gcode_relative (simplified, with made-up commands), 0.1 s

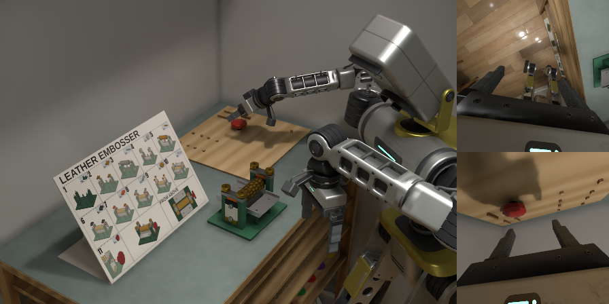R 241 -698 94, 39 -64 -66, 85 52 0, 76. L 369 164 264, 0 0 -100, 0 -100 0, 110. Base. Camera 862 1045 1045, -27 -81 -51, -95 32 -1

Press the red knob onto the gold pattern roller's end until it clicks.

T1 G91 G1 X-4.6 Y-9.7 Z-4.4 A-0.9 B-0.4 C-0.2 S76.0
